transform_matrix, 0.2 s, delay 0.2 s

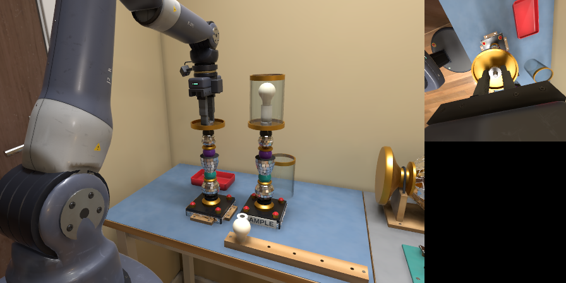R 530 14 296, 1 -1 -100, 100 2 1, 27. Base. Camera -122 -348 458, 84 45 -29, 46 -89 -4
matrix: -0.015 1.000 0.009 0.530 1.000 0.015 -0.008 0.014 -0.008 0.009 -1.000 0.296; gripper: 0.027
base: 0.000 0.000 0.000

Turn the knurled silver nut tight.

matrix: -0.009 1.000 0.009 0.530 1.000 0.009 -0.009 0.014 -0.009 0.009 -1.000 0.296; gripper: 0.042
